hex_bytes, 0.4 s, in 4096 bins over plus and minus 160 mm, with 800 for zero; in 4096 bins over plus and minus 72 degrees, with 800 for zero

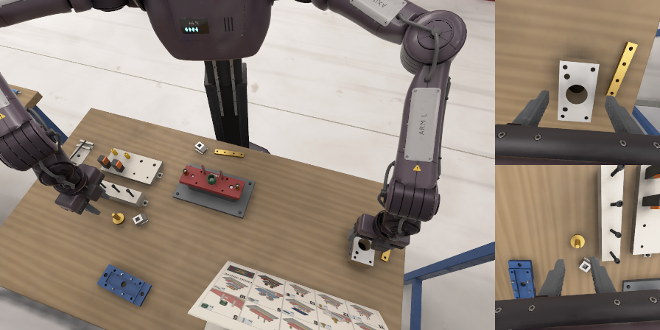R -423 721 294, 0 100 0, 30 0 95, 36. L 305 785 202, 0 100 0, 95 0 -31, 82. Base. Camera 857, -2 87 49, 100 3 0

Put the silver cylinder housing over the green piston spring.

800800800800800800AB57F37F18F9800800800417800800800
